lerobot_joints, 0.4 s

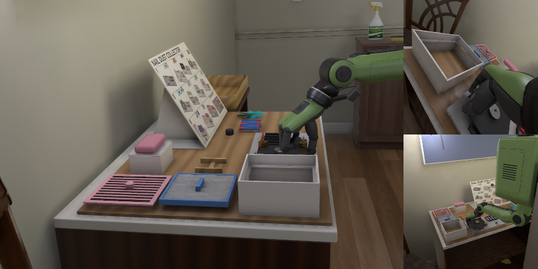R joints -1 -4 90 -51 -6, 475 -120 836, 0 0 -100, 100 9 0, 22, tips 15 19 125, 16 68 126, 6 44 74, -10 40 66. Torso joints 865. Base. Camera 831 897 1238, -12 -95 -30, -99 14 -6
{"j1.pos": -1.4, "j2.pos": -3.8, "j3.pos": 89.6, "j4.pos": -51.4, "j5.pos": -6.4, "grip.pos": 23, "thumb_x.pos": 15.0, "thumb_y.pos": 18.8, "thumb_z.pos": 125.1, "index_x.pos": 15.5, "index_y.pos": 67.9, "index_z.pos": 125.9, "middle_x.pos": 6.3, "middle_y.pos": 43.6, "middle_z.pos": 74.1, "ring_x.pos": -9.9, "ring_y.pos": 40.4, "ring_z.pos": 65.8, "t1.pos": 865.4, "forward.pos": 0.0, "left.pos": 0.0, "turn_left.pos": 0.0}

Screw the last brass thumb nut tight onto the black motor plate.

{"j1.pos": 0.5, "j2.pos": -0.5, "j3.pos": 88.0, "j4.pos": -51.3, "j5.pos": -1.0, "grip.pos": 14, "thumb_x.pos": 16.2, "thumb_y.pos": 27.8, "thumb_z.pos": 123.8, "index_x.pos": 15.4, "index_y.pos": 67.7, "index_z.pos": 125.8, "middle_x.pos": 6.2, "middle_y.pos": 43.9, "middle_z.pos": 73.4, "ring_x.pos": -9.9, "ring_y.pos": 40.4, "ring_z.pos": 65.9, "t1.pos": 865.4, "forward.pos": 0.0, "left.pos": 0.0, "turn_left.pos": 0.0}
